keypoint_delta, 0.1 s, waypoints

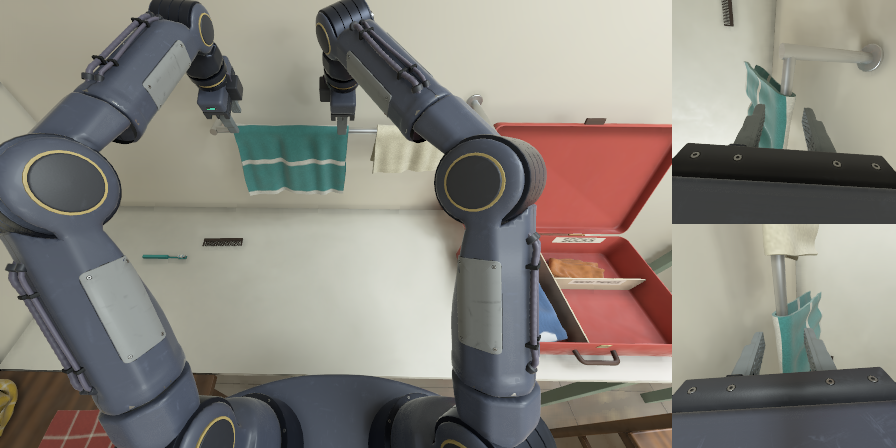R 13 338 593, 0 90 43, 0 43 -90, 46. L -233 338 598, 0 91 42, 0 -42 91, 44. Base. Head 0 50. Camera 821, 0 77 64, 100 0 0

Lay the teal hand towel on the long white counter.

R501505506499501499498500499 L500506506500499501500499501 B500500500 E499500
